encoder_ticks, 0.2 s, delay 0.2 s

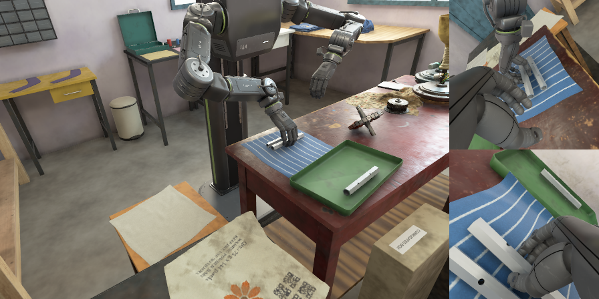R joints 65 41 -111 125 12 -75 104, 393 -91 778, 0 5 -100, 100 5 0, 17, tips 13 26 104, 18 56 105, 3 54 105, -10 54 102, -23 52 92. L joints 57 59 -75 129 81 -55 -20, 360 100 896, 0 0 -100, -9 100 0, 26, tips 12 -20 105, 18 -58 105, 3 -59 105, -10 -59 102, -23 -61 92. Torso joints 716. Base. Camera 1007 -778 1305, -71 48 -52, 59 80 -7
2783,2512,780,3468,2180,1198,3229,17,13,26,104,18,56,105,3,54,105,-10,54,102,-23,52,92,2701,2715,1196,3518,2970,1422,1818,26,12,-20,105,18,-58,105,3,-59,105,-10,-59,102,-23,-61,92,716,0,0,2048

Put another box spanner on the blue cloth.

2780,2510,775,3462,2174,1202,3233,22,13,23,105,18,59,105,3,58,105,-11,57,102,-23,55,92,2701,2715,1196,3519,2970,1422,1818,26,12,-20,104,18,-59,105,3,-59,105,-10,-60,102,-23,-61,92,716,0,0,2048
